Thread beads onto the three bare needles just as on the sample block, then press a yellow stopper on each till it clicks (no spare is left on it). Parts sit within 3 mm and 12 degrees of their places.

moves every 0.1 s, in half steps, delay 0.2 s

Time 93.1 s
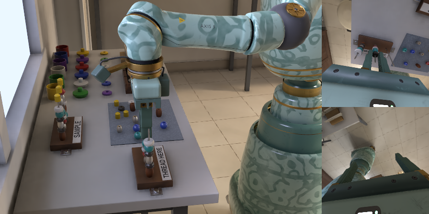C526 R532562661499600500498500600110e582493712 L492609441501600501487500599017e561558462

L500498500500500500510
L500498500500500500506
L502494501
L502470501
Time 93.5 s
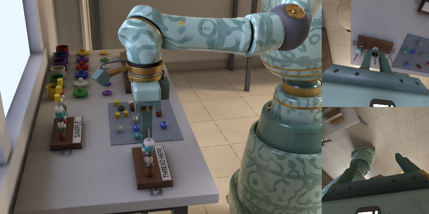C526 R532562661499600500498500600110e582493712 L492610440501600500487500599027e561559462

L502442501
L500418504
L495410516
L485426538
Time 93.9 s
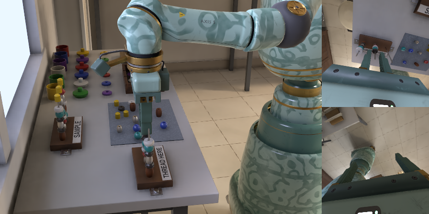C526 R532562661499600500498500600110e582493712 L492603441501600500487500599023e561556461

L475452559
L469492574e472510521
L467530578
L469556574
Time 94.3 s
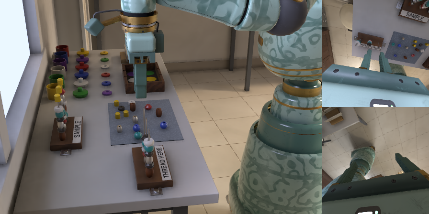C526 R532562661499600500498500600110e582493712 L488587448500600500487500599023e557550461

L473564567
L474572561
L474576557
L477580551
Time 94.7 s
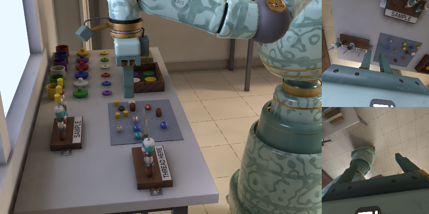C526 R532562661499600500498500600110e582493712 L481598465501600500487500599023e552557467

L480580546
L486566536
L490548525
L495526513
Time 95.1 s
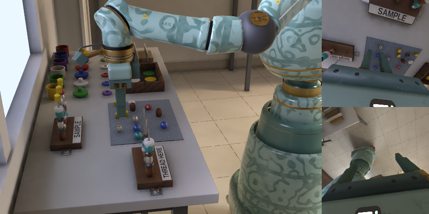C526 R531562661499600500498500600110e582493712 L476616476501600500487500599023e548566475

L498508503
hold
hold
L500510500
